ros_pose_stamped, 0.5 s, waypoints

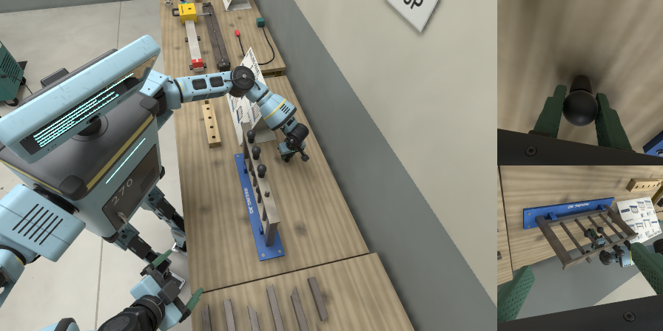R 409 -192 381, -3 76 -65, -85 33 42, 110. L 472 515 30, -15 14 -98, -71 -71 0, 32. Base. Camera 623 -281 1088, -23 52 -82, 91 41 0
right_pose: {position: {x: 0.4095, y: -0.1916, z: 0.3807}, orientation: {x: -0.445, y: 0.791, z: 0.373, w: 0.193}}
right_gripper: {position: 0.1100}
left_pose: {position: {x: 0.4720, y: 0.5147, z: 0.0297}, orientation: {x: -0.919, y: 0.380, z: 0.095, w: 0.038}}
left_gripper: {position: 0.0322}
base: {forward: 0.0000, left: 0.0000, turn_left: 0.000}

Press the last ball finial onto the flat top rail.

right_pose: {position: {x: 0.4095, y: -0.1916, z: 0.3808}, orientation: {x: -0.445, y: 0.791, z: 0.373, w: 0.193}}
left_pose: {position: {x: 0.4832, y: 0.4890, z: 0.0618}, orientation: {x: -0.919, y: 0.380, z: 0.095, w: 0.038}}
left_gripper: {position: 0.0002}
